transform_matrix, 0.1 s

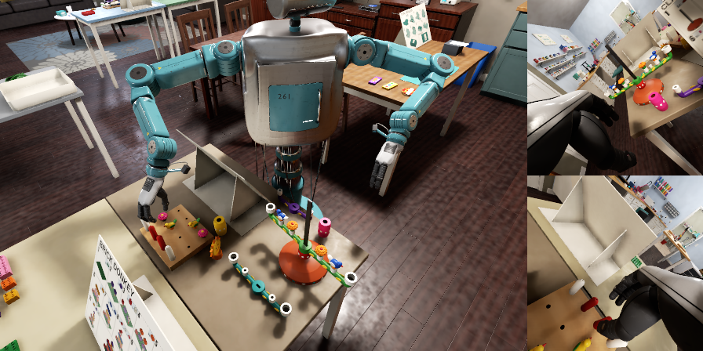R 462 -498 908, -3 2 -100, 80 -60 -3, 39, tips 15 20 125, 22 74 125, 4 74 126. L 400 251 926, 21 -15 -97, -79 56 -26, 59, tips 15 -10 124, 21 -83 125, 4 -84 125. Base. Camera 1112 -171 1628, -74 3 -67, 7 100 -3
right matrix: 0.601 0.798 -0.028 0.462 0.799 -0.601 0.018 -0.498 -0.003 -0.033 -0.999 0.908; gripper: 0.039; thumb: 0.015 0.020 0.125; index: 0.022 0.074 0.125; middle: 0.004 0.074 0.126
left matrix: -0.575 -0.790 0.212 0.400 -0.818 0.556 -0.146 0.251 -0.003 -0.257 -0.966 0.926; gripper: 0.059; thumb: 0.015 -0.010 0.124; index: 0.021 -0.083 0.125; middle: 0.004 -0.084 0.125
base: 0.000 0.000 0.000

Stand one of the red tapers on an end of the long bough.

right matrix: 0.573 0.819 0.001 0.459 0.819 -0.573 -0.002 -0.537 -0.001 0.002 -1.000 0.879; thumb: 0.016 0.020 0.125; index: 0.022 0.073 0.125
left matrix: -0.574 -0.791 0.212 0.400 -0.819 0.556 -0.145 0.251 -0.004 -0.257 -0.967 0.926; thumb: 0.015 -0.009 0.124; index: 0.021 -0.084 0.125
